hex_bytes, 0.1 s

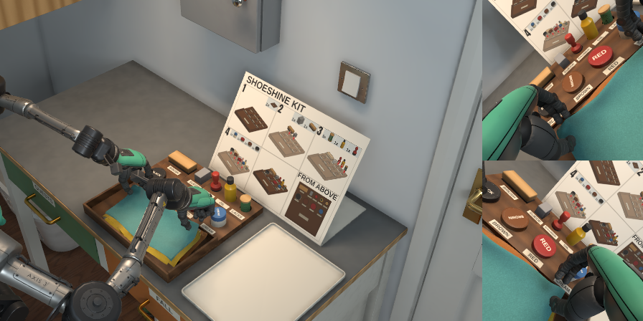R -112 1113 1081, 1 100 0, 57 -1 82, 26, tips 15 26 124, 23 67 126, 6 67 125, -10 40 66, -21 39 60. L -271 1115 1206, -1 100 0, -79 0 -61, 25, tips 15 -27 124, 23 -67 125, 6 -67 125, -10 -40 66, -22 -39 60. Base. Camera 1172, 0 65 76, 100 -1 0

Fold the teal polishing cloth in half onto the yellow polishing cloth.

8057FB784800800800BB68008008008008008008008008008008008008008008007F880778A800800800BC5800800800800800800800800800800800800800800800800800800
